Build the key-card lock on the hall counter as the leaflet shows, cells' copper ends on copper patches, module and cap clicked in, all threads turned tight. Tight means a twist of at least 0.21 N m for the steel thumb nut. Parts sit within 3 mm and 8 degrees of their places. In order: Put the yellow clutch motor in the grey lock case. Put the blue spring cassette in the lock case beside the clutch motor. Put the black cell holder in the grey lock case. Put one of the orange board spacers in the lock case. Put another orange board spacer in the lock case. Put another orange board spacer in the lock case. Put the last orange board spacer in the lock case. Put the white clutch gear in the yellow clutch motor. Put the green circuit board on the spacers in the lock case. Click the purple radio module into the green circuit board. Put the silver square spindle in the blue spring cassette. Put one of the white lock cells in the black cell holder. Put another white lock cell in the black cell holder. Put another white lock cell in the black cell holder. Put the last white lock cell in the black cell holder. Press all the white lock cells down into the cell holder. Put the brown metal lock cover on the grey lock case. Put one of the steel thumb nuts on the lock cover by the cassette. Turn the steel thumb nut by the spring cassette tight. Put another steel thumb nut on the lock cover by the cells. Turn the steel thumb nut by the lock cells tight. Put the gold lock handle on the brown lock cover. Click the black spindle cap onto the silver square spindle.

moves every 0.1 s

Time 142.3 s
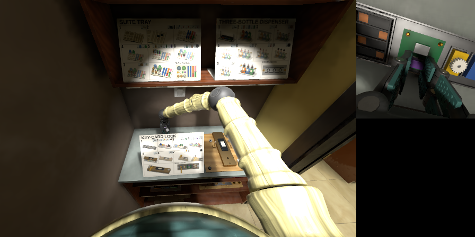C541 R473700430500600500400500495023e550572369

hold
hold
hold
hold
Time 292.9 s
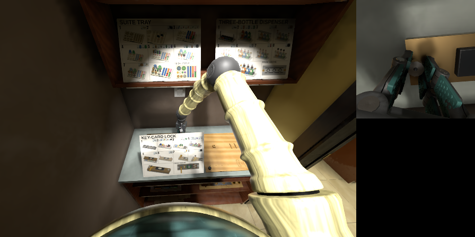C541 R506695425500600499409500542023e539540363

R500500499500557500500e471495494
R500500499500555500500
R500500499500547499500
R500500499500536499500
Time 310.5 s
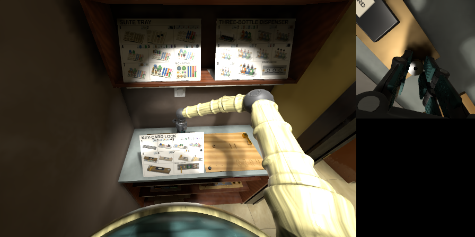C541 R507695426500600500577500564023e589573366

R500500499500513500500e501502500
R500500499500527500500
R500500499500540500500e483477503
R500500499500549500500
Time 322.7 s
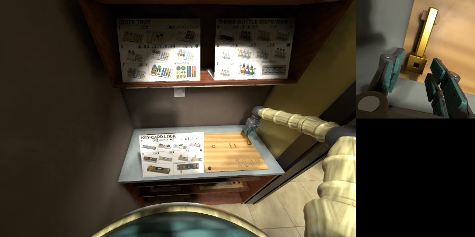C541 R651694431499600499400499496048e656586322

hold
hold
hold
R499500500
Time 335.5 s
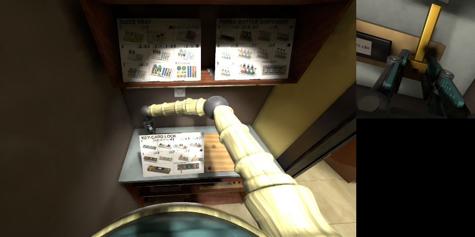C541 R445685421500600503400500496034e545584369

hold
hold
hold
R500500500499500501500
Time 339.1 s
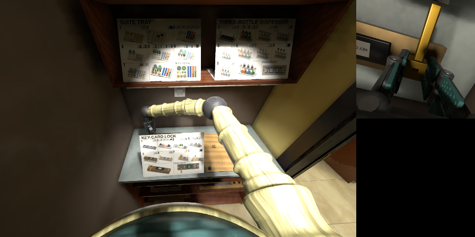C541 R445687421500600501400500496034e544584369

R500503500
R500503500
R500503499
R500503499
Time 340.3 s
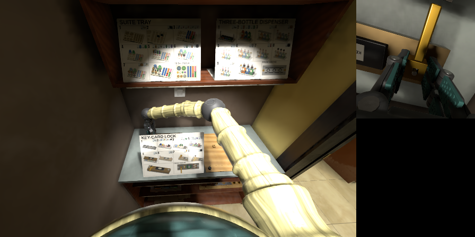C541 R445691421500600501400500496034e543587369

R500503500
R500503499
R500503500
hold
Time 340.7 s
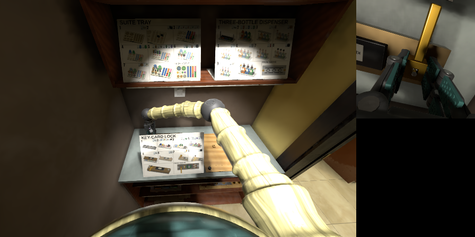C541 R444692421500600501400500496034e542587369

hold
R500503499
R500503500
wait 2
R501503500
hold
R501503499
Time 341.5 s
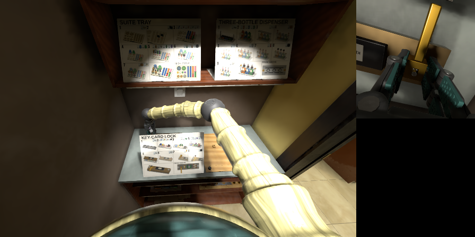C541 R445692421500600501400500496034e542587369

R501503498
R500503498
hold
R499503499
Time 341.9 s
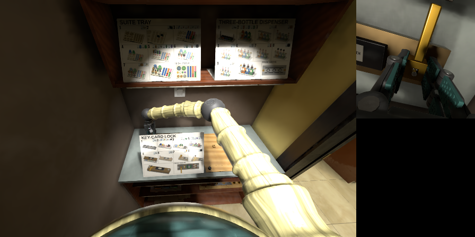C541 R444692421500600501400500496034e542587369

hold
R498503500
R498503501
R499503501
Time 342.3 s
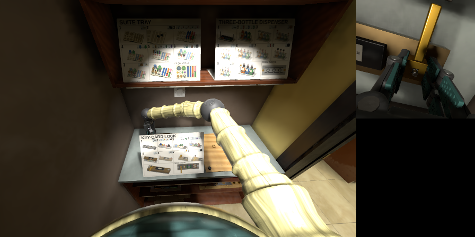C541 R444692421500600501400500496034e542587369

R500503502
R501503502
R502503501
R503503500
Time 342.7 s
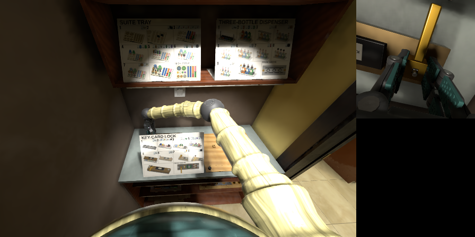C541 R444692421500600500400500496034e542587369

R504503500501500500500
hold
R503503499
R504504499
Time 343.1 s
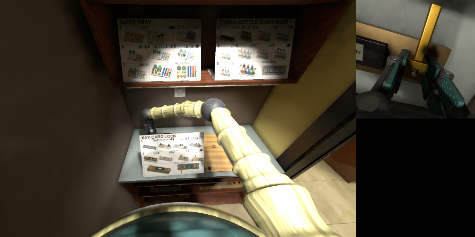C541 R445692421500600501400500496034e543586369

R504504498
R504503497
R503504497
R503504497
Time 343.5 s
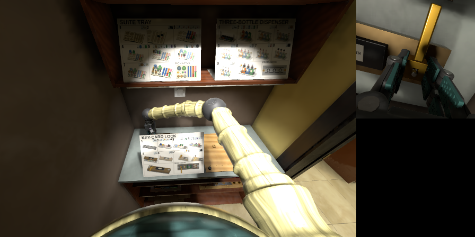C541 R445692421499600502400499496034e544586369

R503504496
R502504496
R501504498
hold
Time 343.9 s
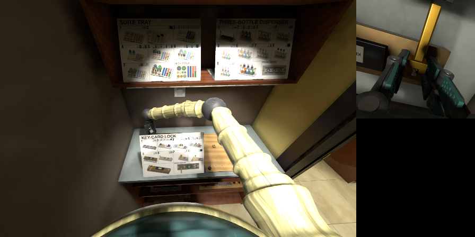C541 R445692420500600502400500495034e543586369

R500504499
R499503499
R498503500
R497504500
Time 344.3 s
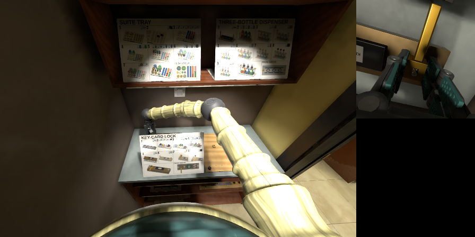C541 R444692420500600501400500496034e542586369

R497504501
R498503502
R498503502
R498503502
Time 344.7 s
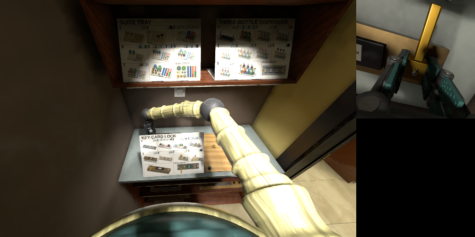C541 R444692421500600501400500496034e541586369

R499503502
R501503501
R502503501
hold
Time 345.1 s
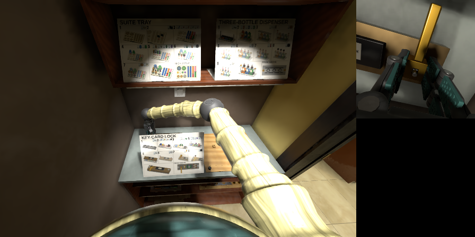C541 R444692422500600501400500496034e541586369

R503503501
R504503501
hold
R502504500
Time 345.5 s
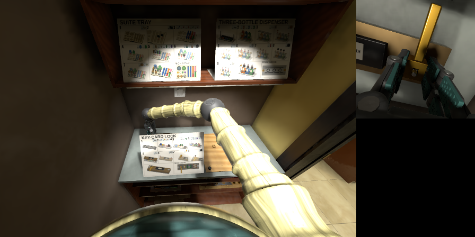C541 R445692422500600501400500496034e542586369

R503503500
hold
R504504500
R505504499
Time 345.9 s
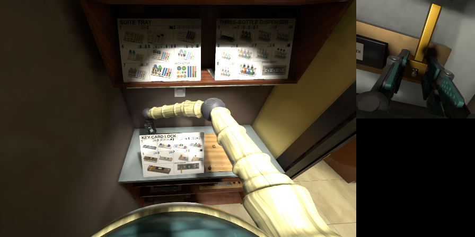C541 R445692422499600501400499496034e543586369

hold
R505503498
R505504498
R505504497
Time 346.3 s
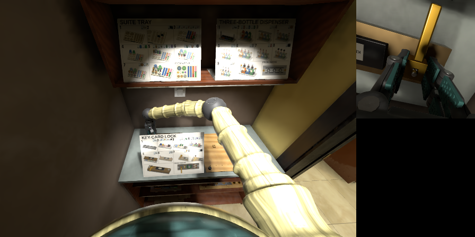C541 R445692421499600502400499495034e544585369

R504504498
R502504499499500498500
R500504500499499498500
R499504500
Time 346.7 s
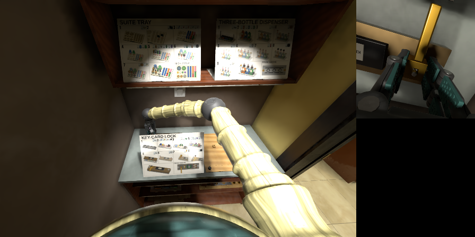C541 R445692421500600501400500495034e542586369

R499504501500499499500
R499503501
R499503500
hold
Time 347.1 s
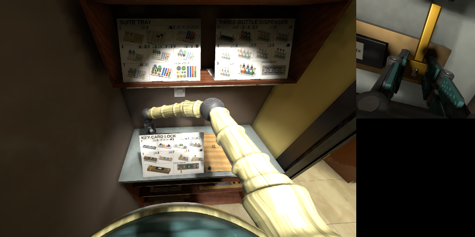C541 R444692421500600501400500494034e541586369

R499504499
hold
R499503498
R498503497500499500500
hold
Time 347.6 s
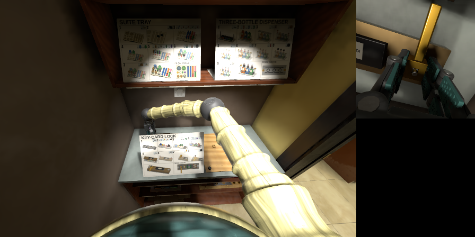C541 R444692421500600501400500493034e541585369

R497504497
R498503497
R498503498
R498503499
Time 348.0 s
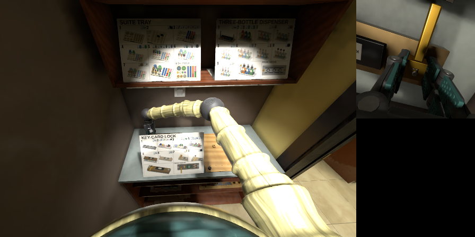C541 R444692421500600501400500493034e541585369

R498504499
R497504499
R497503500
R497503500
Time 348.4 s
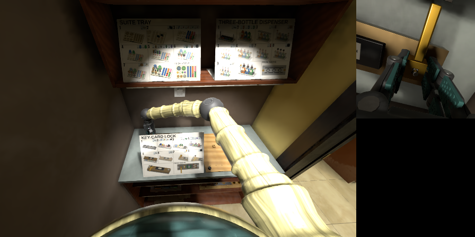C541 R443692421500600501400500493034e540586369

R497503501
hold
R498504501
R498503502
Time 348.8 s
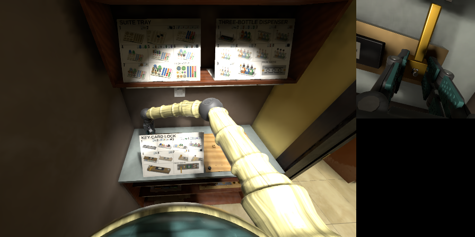C541 R443692421501600500400501493034e540586369

R498503503
hold
R498503502
R499503503
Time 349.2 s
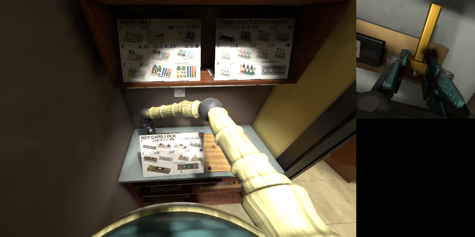C541 R443692422501600500400501493034e539586369

hold
R500503503
hold
R501503504
R502503505
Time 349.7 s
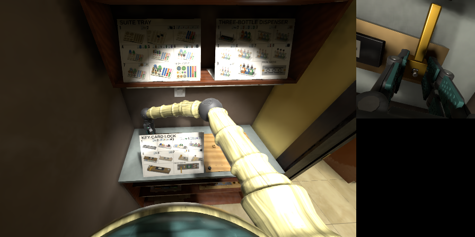C541 R443692422500600500400500493034e539586369

R503503504
R503503503
R503503502
R503503501
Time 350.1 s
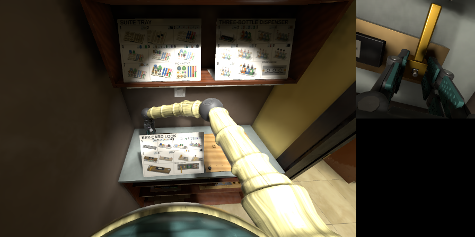C541 R444692422500600500400500493034e540586369

R501503500
R500503499
R499503498501501500500
hold
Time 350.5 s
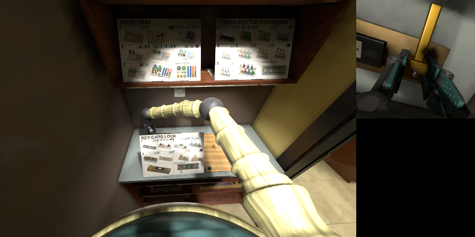C541 R444692422500600501400500494034e540585369

R500504499
R501504499
R501504498
R501504497
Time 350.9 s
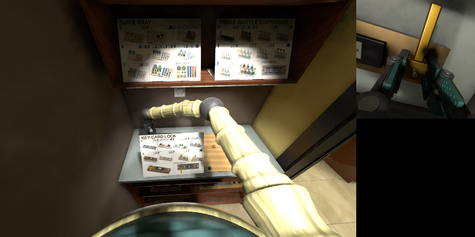C541 R444692422500600501400500494034e541585369

R501504497
R501503497
R500504497
R498504498
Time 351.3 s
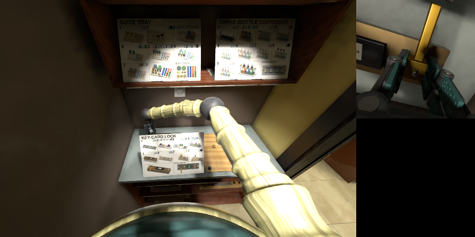C541 R444692421500600501400500494034e541585369

R498503500
R498503500500501500500
R499504500500502500500
R499504499500500500500
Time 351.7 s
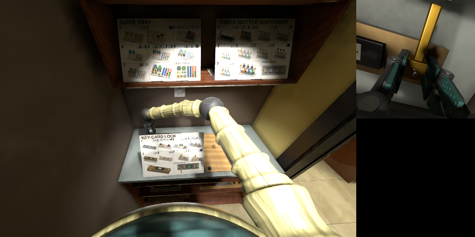C541 R444692421500600501400500495034e540585369

R499503500500498500500
R499503500501497500500
hold
R500504499500502500500
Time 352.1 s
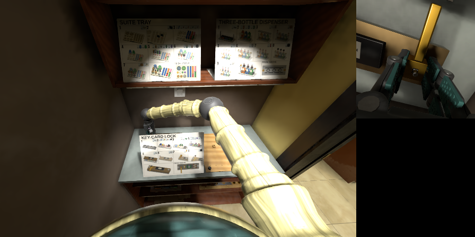C541 R443692421500600501400500492034e540584369

R500504500500504500500
R501503500500502500500
R500503500500498500500
R500504499500496500500
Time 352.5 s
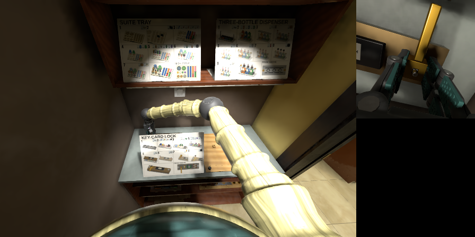C541 R444692421500600501400500494034e540584369

R501503500
R502503500500502500500
R502503499500504500500
hold
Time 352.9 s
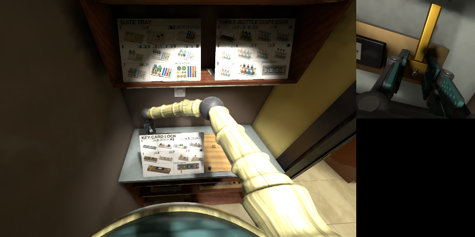C541 R444692421500600501400500495034e540584369

R500504498500499500500
R500504498500497500500
R500503498500497500500
R499503499500500500500
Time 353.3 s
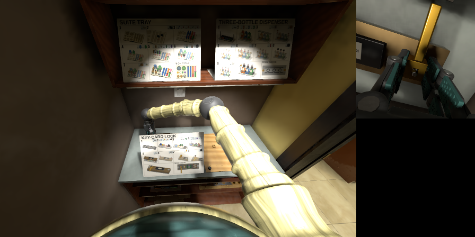C541 R444692421500600501400500493034e540584369

R499503499500503500500
R498503499500503500500
R498503500500500500500
R497503501500497500500
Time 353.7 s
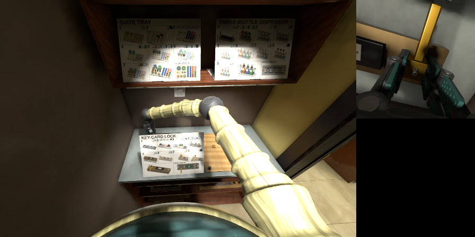C541 R443692421500600501400500494034e540584369

R498503501500497500500
R500503501500500500500
R500503501500503500500
R501503501501503500500
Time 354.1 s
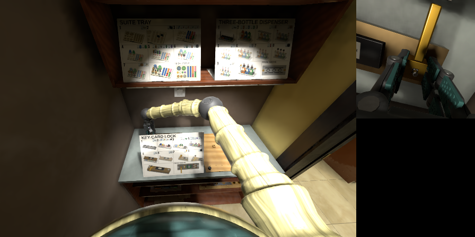C541 R443692421500600501400500493034e539584369

R502503500
R503503500500498500500
R503503501500496500500
R502503500500498500500
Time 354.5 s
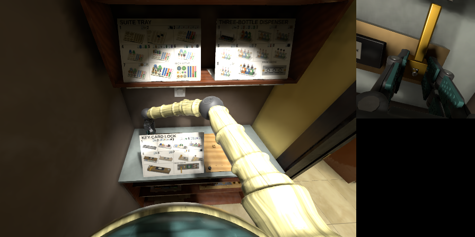C541 R444692421500600501400500492034e540584369

R502503499500502500500
R501503498500504500500
R500503497
R499503497500498500500
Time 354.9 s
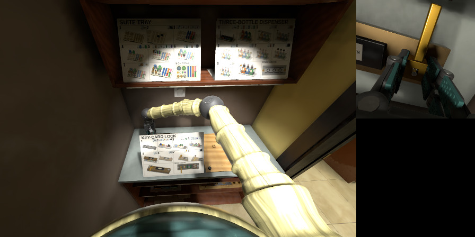C541 R444692421500600501400500496034e540583369

R498503497500496500500
R497503498
R497504499500501500500
R498503500500503500500
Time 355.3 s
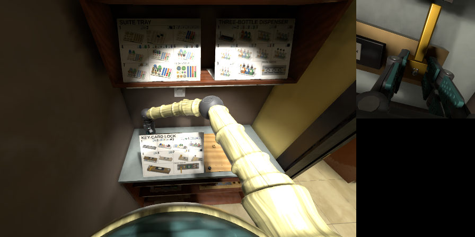C541 R443692421500600501400500493034e539583369

R498503501500503500500
R499503502500500500500
R499504502500497500500
R499503502501497500500
